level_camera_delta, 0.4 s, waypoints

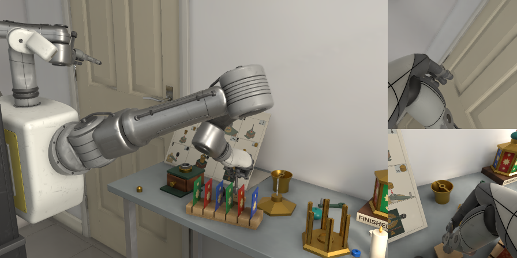R 139 590 1307, -3 86 50, 100 0 6, 0, tips 17 39 134, 17 59 136, 7 47 75, -11 44 67. L -426 285 1784, 64 33 70, 73 2 -68, 104, tips 9 10 133, 25 -112 135, 7 -113 135, -11 -113 131. Base. Camera 690, 0 31 95, 100 0 0

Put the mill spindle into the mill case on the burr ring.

R443457540500510500500t501511496i501489496m500500496r500501496 L499500500500500500500 B500500500
